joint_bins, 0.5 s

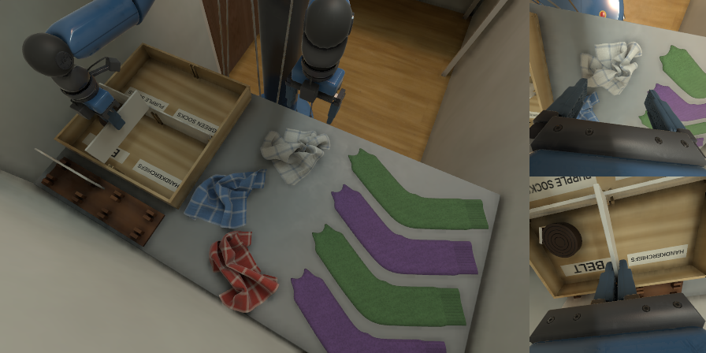R joints -7 13 90 0 -103 5, 510 -165 151, 0 0 -100, -3 100 0, 9. L joints 20 -23 136 0 -113 -20, 268 283 206, 0 0 -100, 0 100 0, 94. Torso joints 782. Base. Camera 647 399 731, -31 -22 -93, -49 87 -4

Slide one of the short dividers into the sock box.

128 127 121 128 136 128 1 128 128 128 128 128 128 255 128 128 128 128
